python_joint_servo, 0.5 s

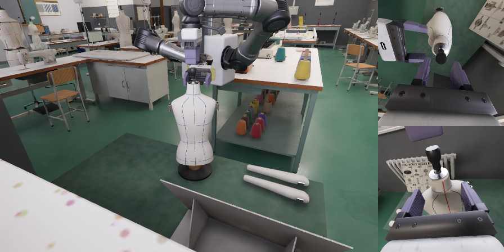R joints 110 -12 -102 101 27 -81 107, 473 242 408, 90 38 -21, 39 -92 1, 80. L joints 138 39 -122 88 -55 93 153, 526 264 505, 0 0 -100, 91 40 0, 45. Torso joints 268. Base. Camera 1167 736 647, -70 -54 -46, -60 80 -3
right.servo_j([1.912, -0.201, -1.785, 1.759, 0.463, -1.417, 1.870])
right.gripper.move(0.080)
left.servo_j([2.405, 0.683, -2.135, 1.536, -0.960, 1.626, 2.673])
left.gripper.move(0.045)
torso.move(0.268)
base.move(0.000, 0.000, 0.000)

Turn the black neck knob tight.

right.servo_j([1.899, -0.212, -1.787, 1.700, 0.457, -1.377, 1.848])
left.servo_j([2.394, 0.692, -2.139, 1.558, -0.971, 1.606, 2.681])
